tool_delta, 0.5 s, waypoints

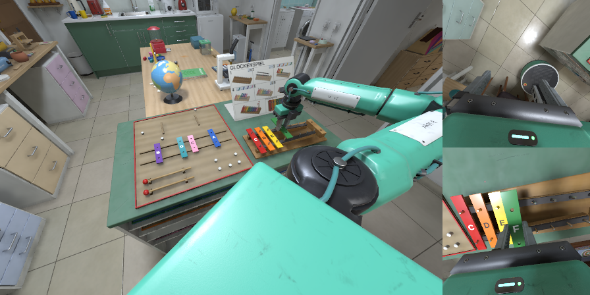R 288 480 560, 0 100 0, 95 0 31, 27. L -590 256 -132, 0 100 0, 69 0 72, 110. Base. Head -46 48. Camera 575, 0 75 67, 100 0 0

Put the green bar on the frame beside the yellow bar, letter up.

R499507515500500500473 L500500500 B500500500 E503500
